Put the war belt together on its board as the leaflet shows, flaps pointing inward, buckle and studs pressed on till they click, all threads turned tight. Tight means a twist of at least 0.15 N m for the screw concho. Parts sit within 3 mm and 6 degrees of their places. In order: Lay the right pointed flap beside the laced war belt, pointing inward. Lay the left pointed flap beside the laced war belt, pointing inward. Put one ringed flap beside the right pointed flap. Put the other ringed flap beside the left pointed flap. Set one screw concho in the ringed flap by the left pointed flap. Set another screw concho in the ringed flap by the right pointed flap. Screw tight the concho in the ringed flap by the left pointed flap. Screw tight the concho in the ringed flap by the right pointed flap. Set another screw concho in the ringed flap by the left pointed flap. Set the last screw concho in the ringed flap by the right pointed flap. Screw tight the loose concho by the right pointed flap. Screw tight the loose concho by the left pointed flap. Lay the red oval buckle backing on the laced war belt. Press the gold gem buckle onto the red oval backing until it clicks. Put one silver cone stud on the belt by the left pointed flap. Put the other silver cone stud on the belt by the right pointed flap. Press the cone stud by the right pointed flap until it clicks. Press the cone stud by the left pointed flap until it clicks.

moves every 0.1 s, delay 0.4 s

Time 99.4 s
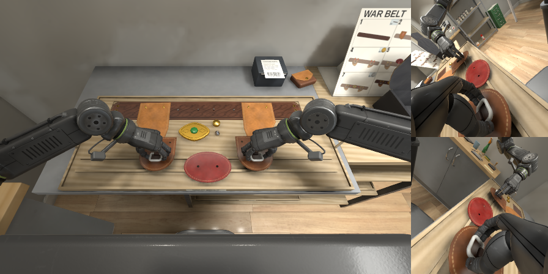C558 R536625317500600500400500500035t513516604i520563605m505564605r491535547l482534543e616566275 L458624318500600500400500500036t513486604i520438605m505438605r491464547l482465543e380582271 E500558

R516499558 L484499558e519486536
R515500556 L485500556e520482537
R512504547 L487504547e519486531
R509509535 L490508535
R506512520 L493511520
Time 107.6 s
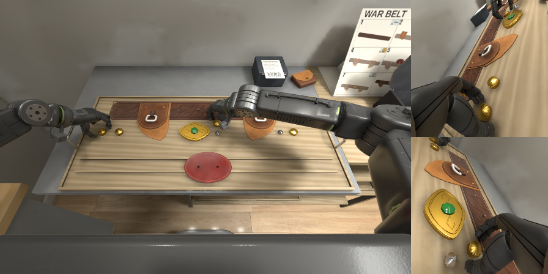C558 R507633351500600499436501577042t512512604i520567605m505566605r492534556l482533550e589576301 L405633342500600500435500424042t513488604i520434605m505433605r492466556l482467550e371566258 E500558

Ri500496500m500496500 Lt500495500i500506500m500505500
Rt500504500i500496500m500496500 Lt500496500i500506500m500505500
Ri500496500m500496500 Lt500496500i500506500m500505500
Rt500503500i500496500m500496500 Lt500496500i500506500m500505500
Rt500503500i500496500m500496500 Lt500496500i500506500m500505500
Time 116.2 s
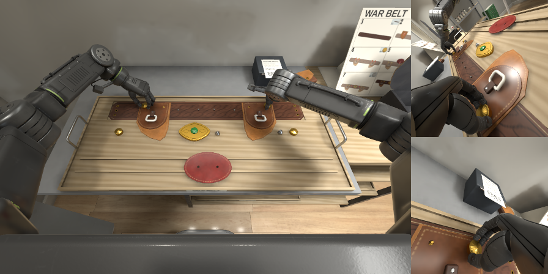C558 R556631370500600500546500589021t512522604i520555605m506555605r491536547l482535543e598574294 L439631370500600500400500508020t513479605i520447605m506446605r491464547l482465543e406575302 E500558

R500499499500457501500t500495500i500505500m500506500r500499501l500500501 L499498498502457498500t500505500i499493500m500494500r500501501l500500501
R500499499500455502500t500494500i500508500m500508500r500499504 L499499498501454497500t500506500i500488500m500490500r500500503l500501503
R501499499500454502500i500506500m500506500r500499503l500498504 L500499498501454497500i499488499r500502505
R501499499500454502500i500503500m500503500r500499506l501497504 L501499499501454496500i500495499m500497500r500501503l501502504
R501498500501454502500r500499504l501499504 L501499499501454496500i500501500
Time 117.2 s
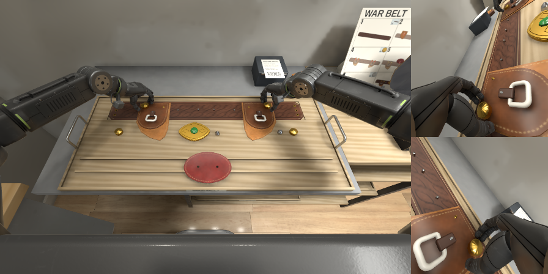C558 R556631370501600496451504587039t512514605i520565605m505565605r492534554l482533548e605568290 L438631370499600504439502421040t513487605i520434605m506435605r491466552l482467548e387572287 E500558

R499499499501453502500e467505527 L500499500502453498500e517514512
R499499499501454502500t500503500i500497500m500498500 L499499500501454498500t500498501i500503500m500503500
R499500498502460501500t500505500i500495500m500495500 L500501500498459499500t500496501i500506500m500505500
R499501498504468501500i500495500 L500502500495467500500t500496500e522503519
R499501498503480500500t500505500i500495500m500495500e481495512 L500502499495479500500t500495500i500506500m500505500
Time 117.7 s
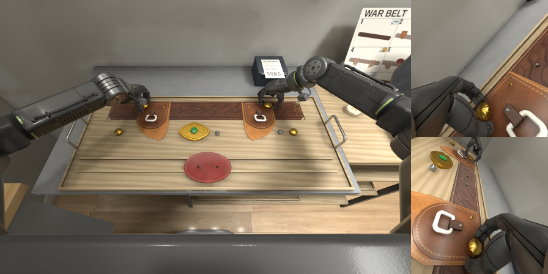C558 R556631370500600497408502539039t512514605i520565605m505565605r492534555l482533550e597572296 L439630370500600504499504400039t513486604i520435606m506435605r491466555l482467550e389577288 E500558

Rt500504500i500495500m500495500 Lt500495500i500506500m500505500e509492512
R500500498501496499500t500504500i500495500 Li500506500m500505500
R500500498500500499500t500505500i500495500m500496500 L500499498499501501500t500495500i499501500m500505500e501490506
R500500498500510500500t501500500i500501500m500495500 L500500498500510501500t499500500m500503500e495488501
R500499498500520500500t501504499i500498499m500499499 L500500499500519500500t500494499i499506499m499503499
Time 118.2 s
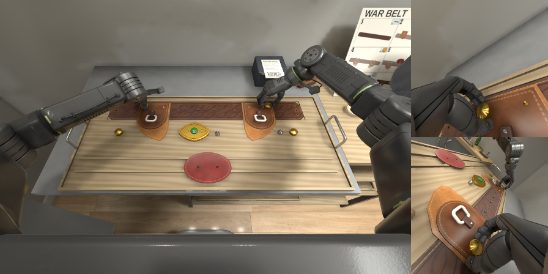C558 R556631370499600500400499493027t512519605i520559605m505559605r492534555l482533550e588571303 L439631370500600501545501411028t513481605i520442606m506441605r491466555l482467550e396578294 E500558

R500499498500527500500t501510497i499495498m500497498r500500498l500500499 L500500498500526500500t500489497i499509498m499505498r500500498l500500498
R501499498501530500500t501516496i499492498m499495498l500500498 L500499498500530500500t501485496i499511497m500506497l501500498
R500499498501531501500m499493498r500500497l501500498 L500499498500531500500r500500498
R500499499501531501500i499492498l501500498 L500499499500532500500r500500498l501499498
R500499499500531501500r500500498l501500498 L500499499500532499500r500500498
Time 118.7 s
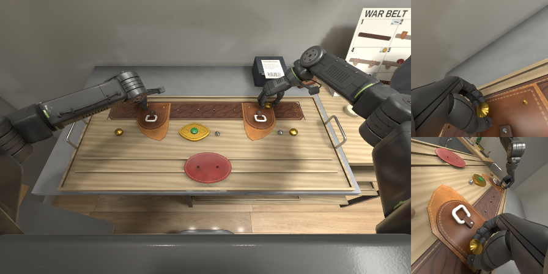C558 R556632370500600500400500504023t513521605i520557605m506556605r492534555l482533550e593571300 L439632370499600500535501406022t513478605i520444606m505445605r491466555l482467550e394574293 E500558

R500499499500531501500t502514496r500500498l500500498 L500499498500532499500r500500498l500500498
R500499499501532501500r500500498l500500498 L500499498500532500500m499506498r500500498l500500498
R500499498501532501500 L500499498500532500500
R500498498501531501500r500500498l500500498 L500499499500531500500t502487496i498511497r500500498l500500498
R500498499500531501500 L501499499500531499500
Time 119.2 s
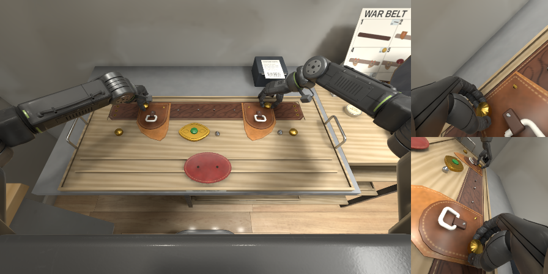C558 R556632370501600500411501546020t512523604i520555605m505556605r492534552l483533547e602570293 L439632370499600500492500400020t512477604i521444606m506445605r492466551l483467547e389571290 E500558

R500499499500531501500 L500499499500531499500
R500499498500532501500t501514496r500501499l500501499 L500499498500532500500r500499498l500499499
R500499498500532501500e500498501 L500499498501532500500
R500499499500532500500 L501499498500532500500
R500499499501532500500 L501499498500532499500
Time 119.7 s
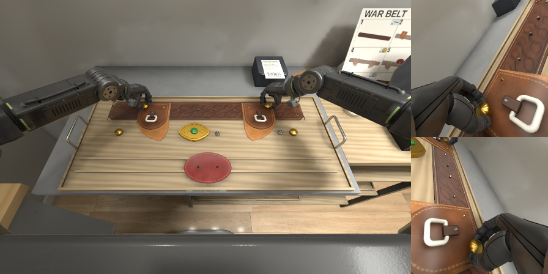C558 R556632370501600500440500580020t513523604i520555605m505556605r492534549l482533544e606567289 L439632370499600500450499413020t512477604i520444606m505445605r492466549l482467544e388569289 E500558

R500499499501532500500m500493497r500501499l500501499 L501499498500532499500
R500499499501531500500 L500499498500532499500
R500498499501531500500 L500499498500532500500
R500499499501531500500 L501499498500531500500e524500521
R500499499500532500500e485503514 L501499498500531500500
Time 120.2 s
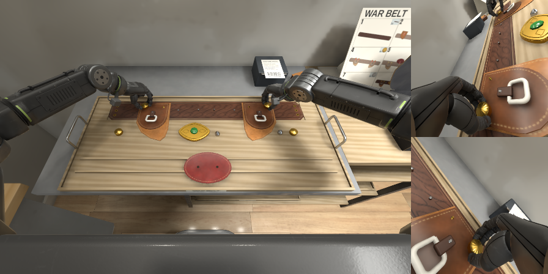C558 R556632370500600500481500598020t512523604i520555605m505556605r492535548l482534543e605567290 L439632370499600500417499444020t512477604i520444606m505445605r492465547l482466543e391571292 E500558

R500499499500532500500 L500499498500531500500
R500498499500530500500t501511497i499495499m500495498 L500498498500530500500t502492498i499507498m500503499r500499500l500499500
R500498499500520500500t500504499i500498499m500498499 L500498498500521501500t501497500i500502500m500501500
R500498499500509500500t500499500i500501500m500501500 L500498498501509501500t500501500i500499500m500499500r500501500l500501500
R500497499499495500500i500502500m500501500 L500497497503495501500t500501500i500499500m500499500r500501500l500501500
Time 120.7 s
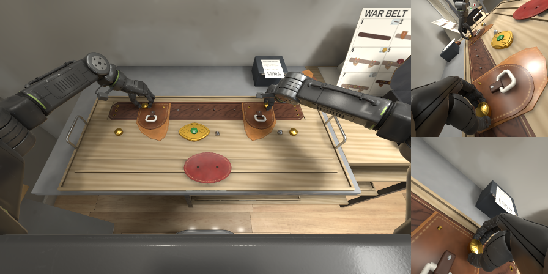C558 R556632370500600500525500597020t512523604i520555605m505556605r492535547l482535542e601570293 L439632370500600500401500485020t512477604i520445606m504445605r492465547l482466543e400572300 E500558

R500496499497484500500t501499500i500502500m500502500 L500496497505484500500t500501500i500498500m500498500
R500496499497472500500t501498500i500503500m500503500e511490493 L500496497505472499500t500502500i500498500m500497500
R500497499498463501500t500494500i500506500m500506500r500500501l500500501e514489490 L500497498503463498500t500505500i500493500m500494500r500500501l500500501e468496475
R500498499499457501500t500494500i500506500m500506500r500498503l501498502 L500498498502457498500t500507500i500492499m500493500l501501502
R500499499500454502500i500505500r500499505l500499503 L501499499501454497500t501505500i500495499m501495500r500501505l501501504
